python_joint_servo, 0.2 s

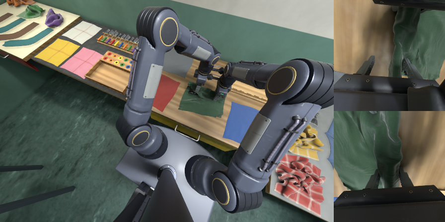R joints -31 52 -18 86 -7 49 -80, 509 -50 836, 0 0 -100, 97 24 0, 46. L joints -18 46 -2 88 -22 54 -45, 510 77 864, 0 0 -100, -97 -23 0, 74. Torso joints 473. Base. Head 30 66. Camera 25 30 1463, 35 20 -92, 50 -87 0
right.servo_j([-0.533, 0.915, -0.307, 1.509, -0.116, 0.861, -1.400])
right.gripper.move(0.046)
left.servo_j([-0.322, 0.803, -0.029, 1.535, -0.392, 0.945, -0.781])
left.gripper.move(0.074)
torso.move(0.473)
base.move(0.000, 0.000, 0.000)
head.move(0.519, 1.154)

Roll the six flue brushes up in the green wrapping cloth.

right.servo_j([-0.532, 0.916, -0.306, 1.509, -0.117, 0.860, -1.400])
right.gripper.move(0.043)
left.servo_j([-0.348, 0.798, -0.059, 1.580, -0.377, 0.906, -0.776])
